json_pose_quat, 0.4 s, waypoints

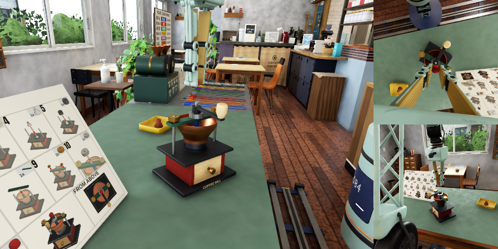R 599 40 282, 2 -1 -100, 32 95 0, 25. Camera 503 674 380, 17 -93 -34, -98 -19 2
{"arm": {"position": [0.599, 0.040, 0.282], "rotation": [0.008, 0.164, 0.986, -0.002], "gripper": 0.025}}

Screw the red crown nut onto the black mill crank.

{"arm": {"position": [0.591, 0.041, 0.254], "rotation": [-0.001, 0.084, 0.996, 0.002], "gripper": 0.000}}
